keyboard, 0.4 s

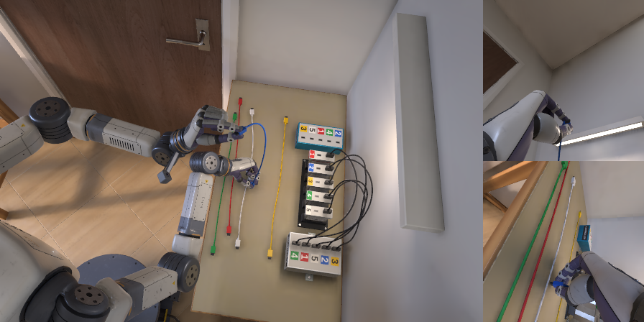R 83 1173 435, 50 73 -47, 61 8 79, 3, tips 15 37 125, 24 54 126, 7 56 126, -10 40 64, -21 39 58. L 19 725 392, 97 -18 -15, 14 96 -25, 0, tips 18 -37 125, 16 -55 126, 7 -45 62, -10 -43 56, -22 -42 51. Base. Camera 2000, 4 91 40, 100 -4 0

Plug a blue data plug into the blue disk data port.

R> r5 w1 x3 ring 0 0 -4 little 0 0 -3 L> thumb -1 1 0
